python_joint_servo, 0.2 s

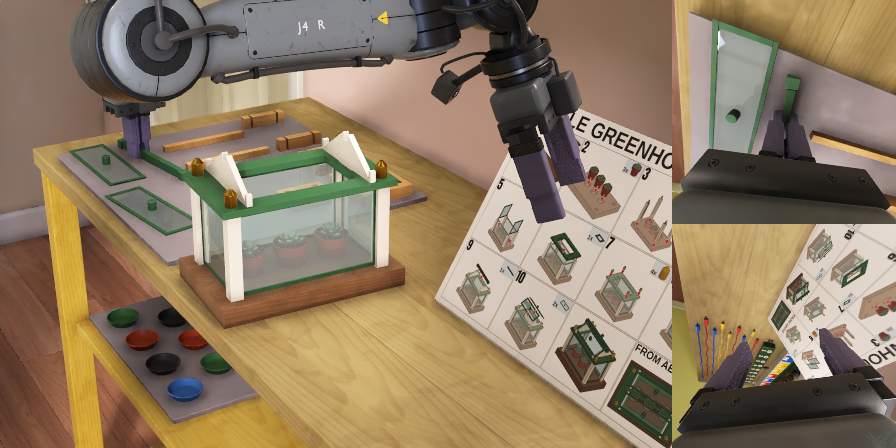R joints -13 20 -15 113 22 -81 34, 405 -304 261, 32 -22 -92, 56 83 0, 94. L joints -23 61 -61 67 -3 -3 16, -9 547 22, 0 0 -100, 87 48 0, 9. Torso joints 727. Base. Camera -17 -1251 688, 18 89 -42, 98 -20 0
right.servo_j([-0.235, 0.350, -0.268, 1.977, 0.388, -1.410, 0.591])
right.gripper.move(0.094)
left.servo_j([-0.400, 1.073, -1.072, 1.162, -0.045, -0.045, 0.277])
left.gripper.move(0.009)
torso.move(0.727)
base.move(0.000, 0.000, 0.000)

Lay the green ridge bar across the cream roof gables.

right.servo_j([-0.234, 0.351, -0.269, 1.977, 0.388, -1.410, 0.592])
left.servo_j([-0.432, 1.125, -1.060, 1.250, -0.034, -0.076, 0.309])
left.gripper.move(0.000)
